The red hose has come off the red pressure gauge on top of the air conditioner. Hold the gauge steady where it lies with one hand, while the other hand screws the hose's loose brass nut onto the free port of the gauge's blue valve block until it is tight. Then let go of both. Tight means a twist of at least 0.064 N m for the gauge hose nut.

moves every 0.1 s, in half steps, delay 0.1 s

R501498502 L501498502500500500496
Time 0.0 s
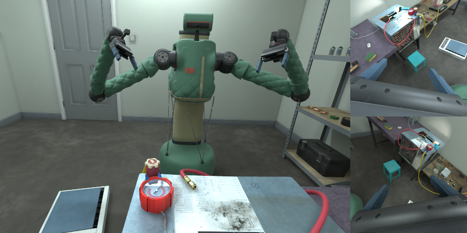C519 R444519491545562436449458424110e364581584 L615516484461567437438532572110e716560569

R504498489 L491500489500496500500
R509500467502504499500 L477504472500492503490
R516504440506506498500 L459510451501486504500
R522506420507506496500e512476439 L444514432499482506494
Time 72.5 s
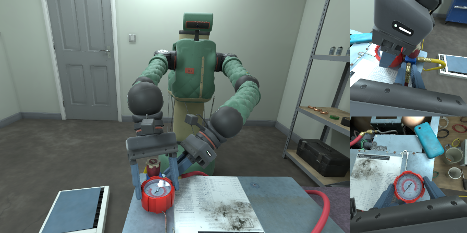C519 R496574336520585451407501464075e464544488 L500577354429560464474525593015e593537489

L502494506492500496500
R498494504
L502492506
hold
hold
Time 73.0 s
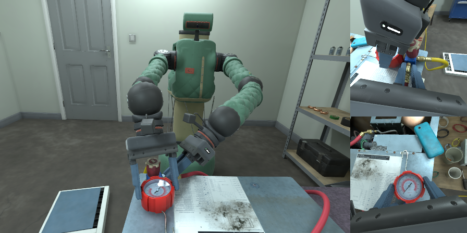C519 R496574336520585451407501464075e464544488 L499577354430559461474530592015e597538489

hold
L504494505487500497500
R501494504 L504494505479500494500
L505494506483500496500
L504492505490500498500
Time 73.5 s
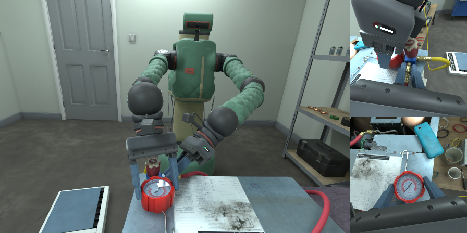C519 R496574336520585451407501464075e464544488 L499577354431557456475538589015e601539489

L502494506
hold
hold
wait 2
L502494506490500498500
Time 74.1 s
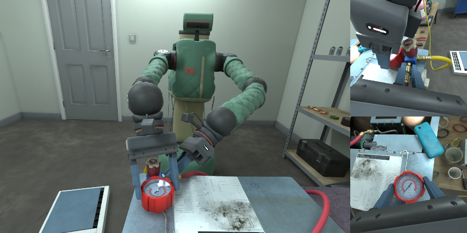C519 R496574336520585451407501464075e464544488 L500577354431556454475542587015e603539489

L502494506482500494500
L502494506485500494500
L502492506492500496500
hold
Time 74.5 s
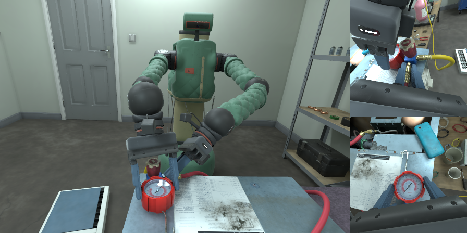C519 R496574336520585451407501464075e464544488 L500577354433554449476550583015e606539489

hold
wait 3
L502492506496502498500
L501492507492502499500
L501492507490500498500
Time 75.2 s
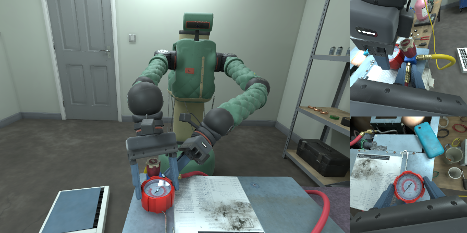C519 R496574336520585451407501464075e464544488 L500577354433553448477552582015e606539489

L501492507492500496500
R500494503 L502492506493500498500
L502492506
hold
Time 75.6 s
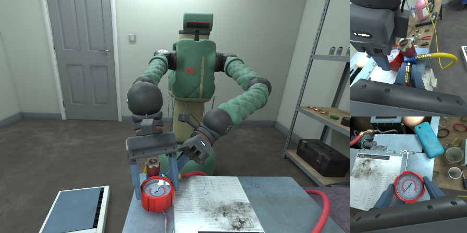C519 R496574336520585451407501464075e464544488 L499577354434551444478558579015e608539490

hold
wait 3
L502490506514500504510
L502488506530500509506
L502488506544500513500
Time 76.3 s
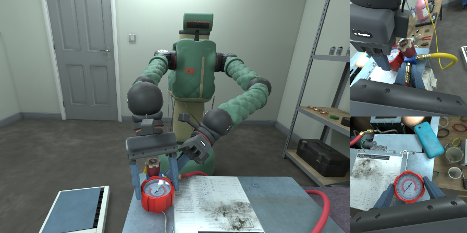C519 R496574336520585452407501464075e464543488 L499577354434552446477554581015e607539489

L504490505551500515500
L505494506543500514500
L503496510530500509479
L505496509507498502500
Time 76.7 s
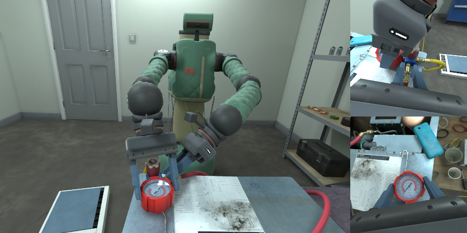C519 R495574336520585451407501464075e464544488 L499576354428560466474522594021e593536489

L502496509483498496500
L505496506461500488500
R504494505 L504498505448500484500
L502498506450500484500
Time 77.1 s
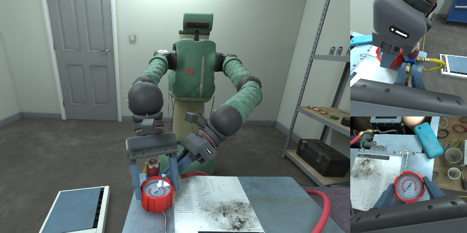C519 R496574336520585451407500463075e464544488 L500576354428560463473525593015e598538489

R502496506 L502500506461500488510
L501498504491500495507
R499496506 L501498502518500503500
L501498502539502509500
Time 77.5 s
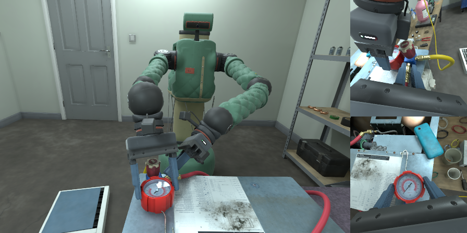C519 R495574336519585451407500464075e465543488 L499576355433552446476553581014e608539489

L503492503550500513500
L502490506544500513500
L503492510530500509479
R502494506 L505494509510500502500
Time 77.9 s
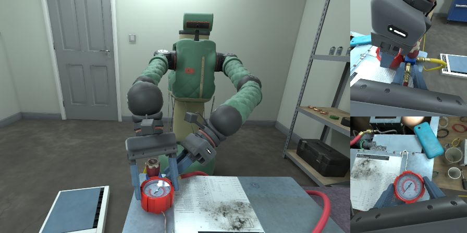C519 R495574336520585451407501464075e464543488 L500576354428560465474522594021e593536489

L504494507486500496500
L505496506463498489500
R504494505 L504498505448498484500
L502498506450500484500
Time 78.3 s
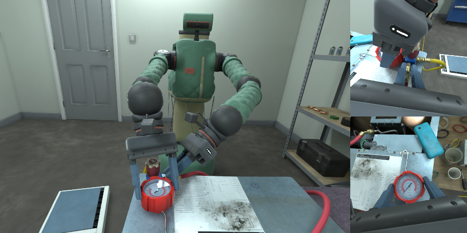C519 R496574336520585451407501463075e464544488 L500576354429559461474529592015e598538489

R501496504 L501498504460502486510
L501498504486502496507
R499496506 L500496503515500503500
L501496502536500509500
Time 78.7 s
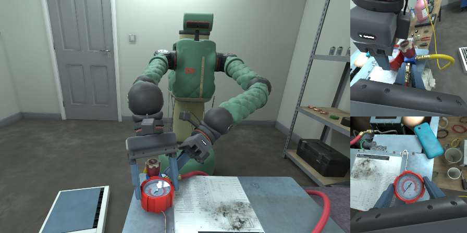C519 R495574336519585451407500464075e465543488 L500576355433552446477555581015e608539489

L503488503548500515500
L505492506545500514500
L502492509535500510479
R502496506 L504494507513500503500
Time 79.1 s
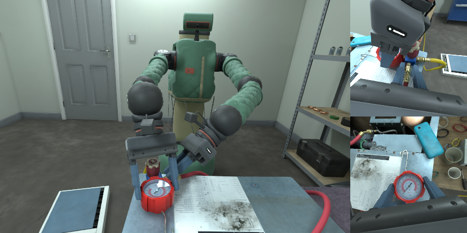C519 R495574336520585451407501464075e464543488 L500576354428560465474523594021e594537489

L502496509486498496500
L505496506464498488500
R504494505 L504496505449500485500
L501498504449500485500
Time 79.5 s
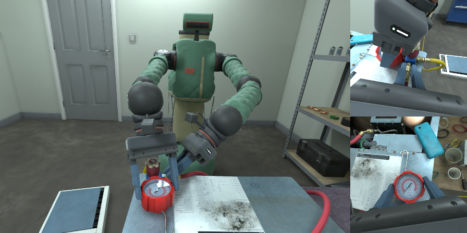C519 R496574336520585451407500463075e464544488 L500576354429559461474529592015e597537489

R501496504 L501498504457500486510
L501498504485502494507
L500496503513502503500
L501492502533500509500
